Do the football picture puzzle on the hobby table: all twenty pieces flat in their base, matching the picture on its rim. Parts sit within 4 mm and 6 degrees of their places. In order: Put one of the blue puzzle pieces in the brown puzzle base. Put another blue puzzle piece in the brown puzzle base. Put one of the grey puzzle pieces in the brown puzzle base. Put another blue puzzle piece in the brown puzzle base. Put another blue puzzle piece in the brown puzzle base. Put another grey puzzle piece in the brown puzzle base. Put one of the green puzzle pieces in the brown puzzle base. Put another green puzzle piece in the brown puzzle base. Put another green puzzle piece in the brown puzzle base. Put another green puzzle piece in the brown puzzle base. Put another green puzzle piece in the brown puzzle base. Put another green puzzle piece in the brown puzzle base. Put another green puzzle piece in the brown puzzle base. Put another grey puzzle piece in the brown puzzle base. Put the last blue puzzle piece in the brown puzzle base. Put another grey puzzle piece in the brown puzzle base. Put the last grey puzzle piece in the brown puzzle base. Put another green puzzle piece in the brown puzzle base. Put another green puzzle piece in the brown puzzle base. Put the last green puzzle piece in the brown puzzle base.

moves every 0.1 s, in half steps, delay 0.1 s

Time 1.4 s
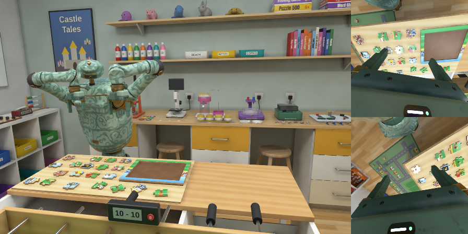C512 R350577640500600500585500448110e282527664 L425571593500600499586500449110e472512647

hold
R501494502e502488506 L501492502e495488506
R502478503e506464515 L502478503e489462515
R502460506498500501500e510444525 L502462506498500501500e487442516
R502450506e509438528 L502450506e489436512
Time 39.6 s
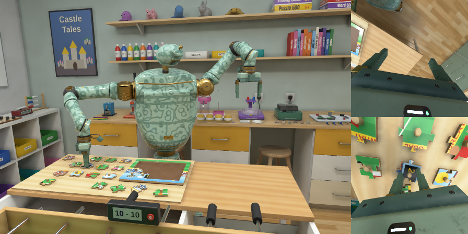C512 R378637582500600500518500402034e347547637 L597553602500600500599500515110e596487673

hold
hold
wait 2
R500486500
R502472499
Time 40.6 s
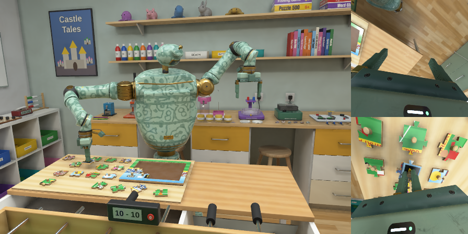C512 R382628580500600500518500402011e347546637 L597553602500600500599500515110e596487673

R602492454500498500500
R611498449500496500500
R615498449e551508377
R615498449500498497500
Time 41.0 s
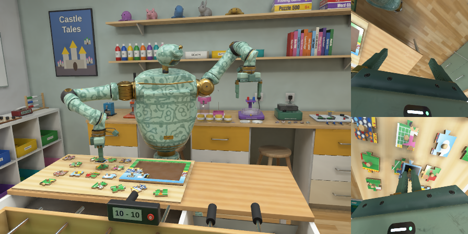C512 R404626570499600500521500402011e352549615 L597553602500600500599500515110e596487673

R614498447499496498500
R614500450499496498500
R614500450
R614498447499498498500
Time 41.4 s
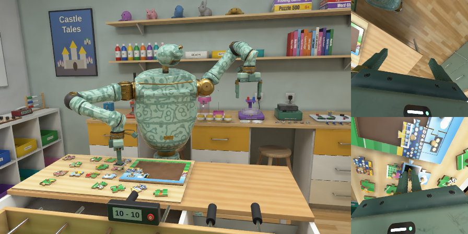C512 R433626557499600500523500403011e373552585 L597553602500600500599500515110e596487673

R613498448499496498500
R611498449499496498500
R598500456
R580504464499498498500
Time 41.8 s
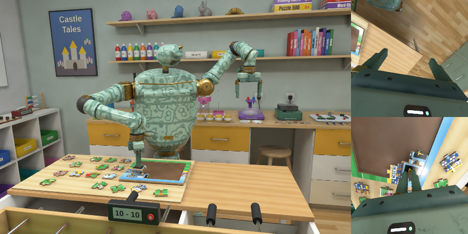C512 R455626547499600500525500403011e390553573 L597553602500600500599500515110e596487673

R554508472
R532512483
R516510491
R505506497
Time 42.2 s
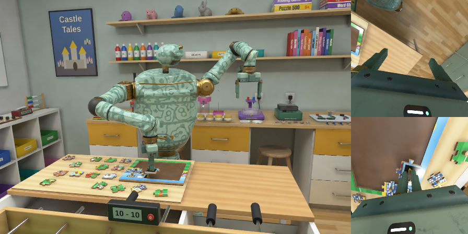C512 R468628540499600500526500403011e404555568 L597553602500600500599500515110e596487673

hold
hold
hold
R500500500
hold
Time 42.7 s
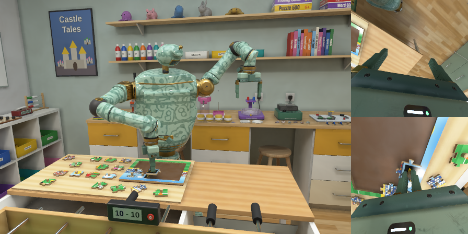C512 R469629540500600500526500403011e405556568 L597553602500600500599500515110e596487673

hold
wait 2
R500508500500498500500
R500516500
R501520502
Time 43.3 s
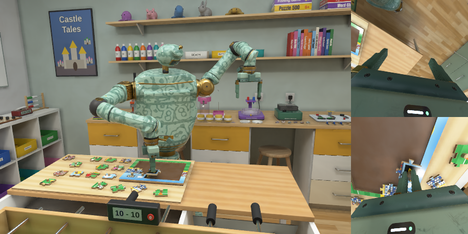C512 R469630540500600500526500404011e405556568 L597553602500600500599500515110e596487673

R501522502
R500518500
R500514500
hold
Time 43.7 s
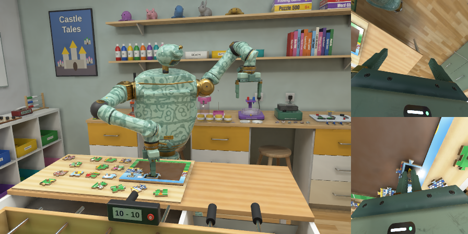C512 R469634540500600500527500404011e406559569 L597553602500600500599500515110e596487673

hold
hold
R498500501500500500523
hold
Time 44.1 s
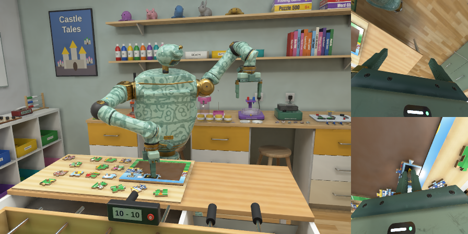C512 R469635540500600500527500404011e406560569 L597553602500600500599500515110e596487673

hold
R500498500
R500490500
R500476500
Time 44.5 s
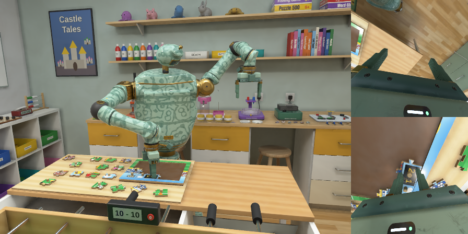C512 R469635540500600500527500404034e406559569 L597553602500600500599500515110e596487673

R490466502
R473468507
R448476509
R421486513
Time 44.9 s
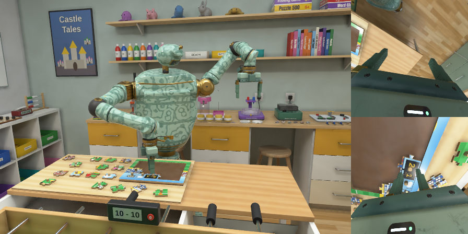C512 R466629540500600500527500404034e402556569 L597553602500600500599500515110e596487673

R402492517
R390496521
R386500521
R384500520
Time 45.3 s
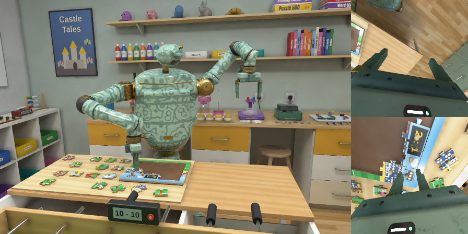C512 R446627544500600500527499404034e384553577 L597553602500600500599500515110e596487673

R393500518
R409502517
R431506514
R454512508
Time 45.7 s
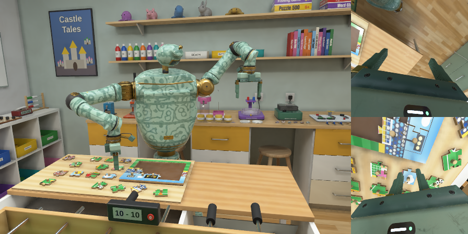C512 R423628548500600500527500404034e368551590 L597553602500600500599500515110e596487673

R473514504
R487510502
hold
hold
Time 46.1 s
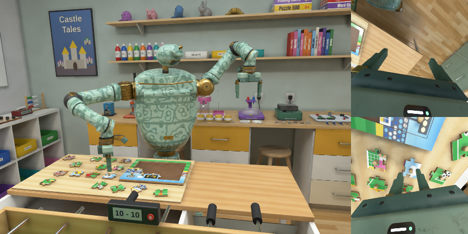C512 R415630549500600500527500404034e364551594 L597553602500600500599500515110e596487673

R500500500
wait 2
R499514498
R498528494
R499528496
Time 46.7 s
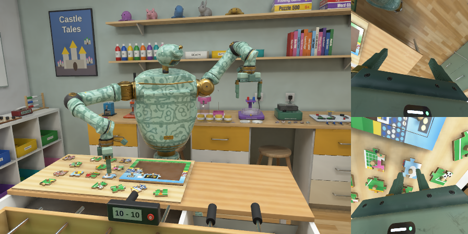C512 R415633549500600500527500404034e364552594 L597553602500600500599500515110e596487673

R500520500
R498510501
hold
hold
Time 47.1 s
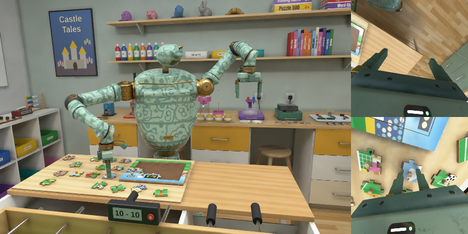C512 R415637548500600500527500404034e365554593 L597553602500600500599500515110e596487673

hold
R501498502500500500466
hold
hold
R500500500
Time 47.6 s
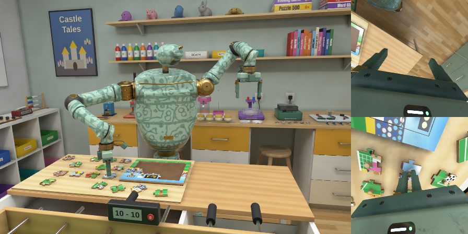C512 R415636549500600500527500404011e365554593 L597553602500600500599500515110e596487673

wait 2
R500486500
R503470500
R519458499
R540454494
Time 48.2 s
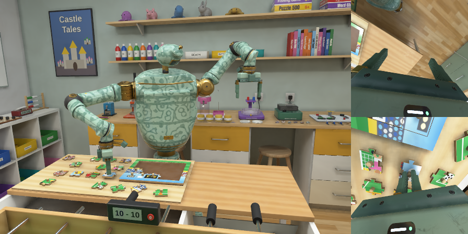C512 R415633548500600500527500404011e365553593 L597553602500600500599500515110e596487673

R565466489
R587480485
R603490484
R612496483499502498500
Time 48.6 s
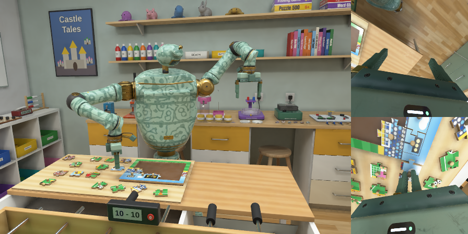C512 R429626546500600500527501404011e372551585 L597553602500600500599500515110e596487673

R617500482
R617500482
R615500483
R612500483
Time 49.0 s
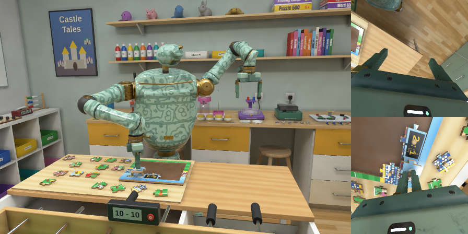C512 R454626541500600500526500403011e392553573 L597553602500600500599500515110e596487673

R599500485499502498500
R581502487
R555508491
R533512494
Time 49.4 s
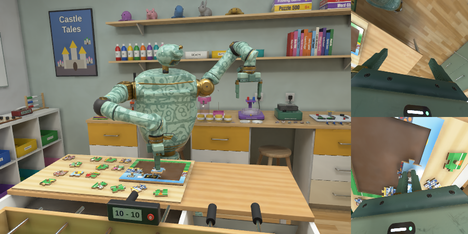C512 R476626538500600500525500403011e412555567 L597553602500600500599500515110e596487673

R517510496
R509506499500500500500
hold
hold
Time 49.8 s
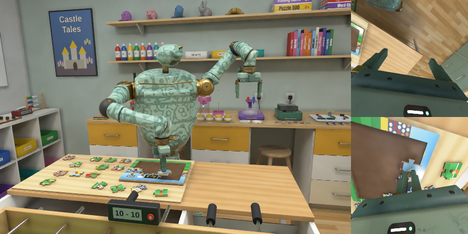C512 R482628537500600500525500403011e418557566 L597553602500600500599500515110e596487673

hold
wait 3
R498508501
R497518502
R498522501
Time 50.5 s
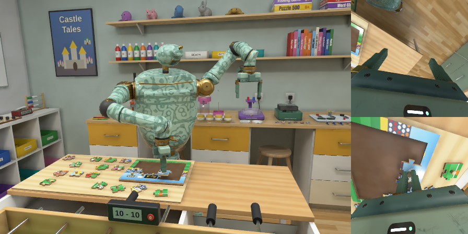C512 R481630537500600500525500403011e418558566 L597553602500600500599500515110e596487673

R500522500
R500518500
R500514500
R498512501
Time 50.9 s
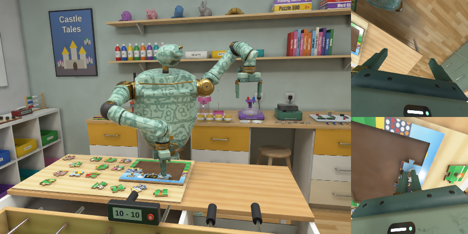C512 R481634537500600500525500403011e418560567 L597553602500600500599500515110e596487673

hold
R498500501
hold
R498500501500500500523
hold
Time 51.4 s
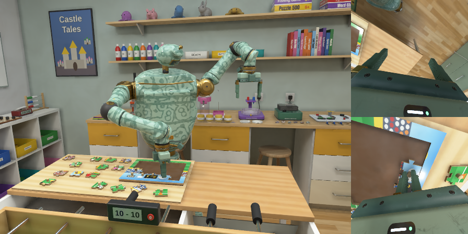C512 R481635537500600500525500403011e418561567 L597553602500600500599500515110e596487673

hold
hold
R500496500
R500484500
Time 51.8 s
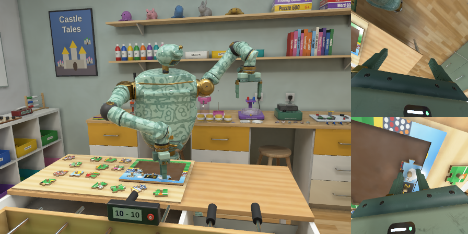C512 R481635537500600500525500403034e418561567 L597553602500600500599500515110e596487673

R497470500500498500500
R484466487500488500500
R465470471500478500500
R439480450498466501500
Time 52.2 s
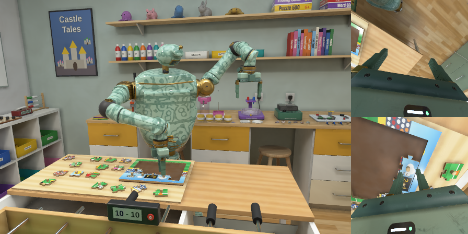C512 R479629535500600500531500405034e417557566 L597553602500600500599500515110e596487673

R422490437498454501500
R421496436500452500500
R428502443500458500500
R449508458500470500500
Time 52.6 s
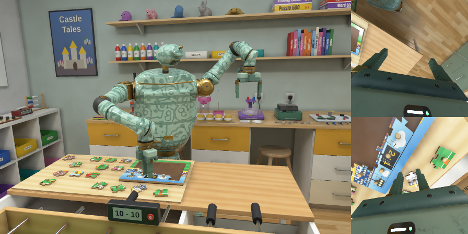C512 R462628522500600500560500420034e410553567 L597553602500600500599500515110e596487673

R469512473500480500500
R484512487
R493508497498496501500
hold
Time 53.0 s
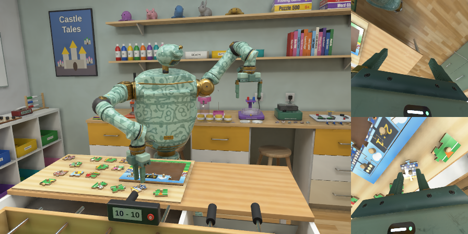C512 R456630516500600500570500428034e409554567 L597553602500600500599500515110e596487673

R500500500
hold
hold
R495508496
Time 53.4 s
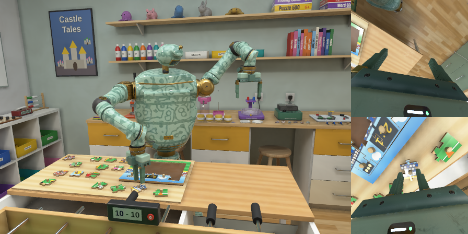C512 R456630516500600500570500429034e409554567 L597553602500600500599500515110e596487673

R492518491
R494522492
R498520497
R500514500
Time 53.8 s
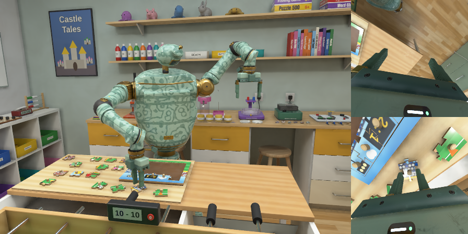C512 R455634515500600500570500429034e410557567 L597553602500600500599500515110e596487673

R501510502
hold
hold
hold
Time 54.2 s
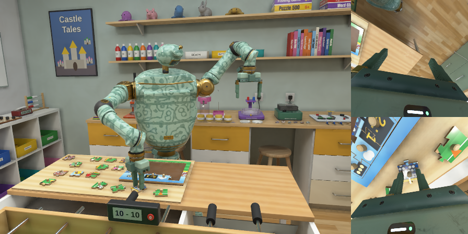C512 R455636515500600500570500429034e411558567 L597553602500600500599500515110e596487673

R500500500500500500466
hold
hold
hold
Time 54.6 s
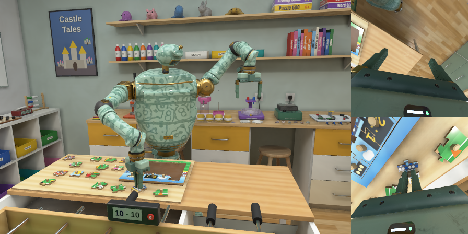C512 R455636515500600500570500429010e411558567 L597553602500600500599500515110e596487673

hold
R498498501
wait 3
R500486500
R501470502500502500500
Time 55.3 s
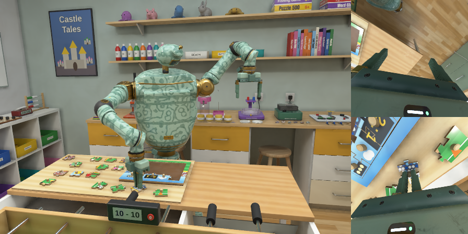C512 R455636515500600500570500429010e411558567 L597553602500600500599500515110e596487673

R501458509500512500500
R499456516500524500500
R500466522502540499500
R502480530502554499500
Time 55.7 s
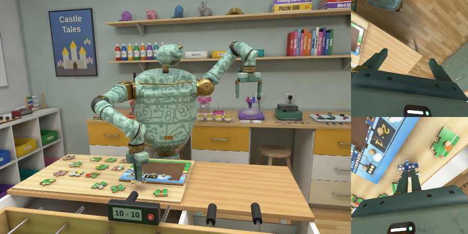C512 R455628517500600499560500420010e408553567 L597553602500600500599500515110e596487673

R504492537500562500500
R503496539500568500500
R503500542502572499500
R503500542502572499500
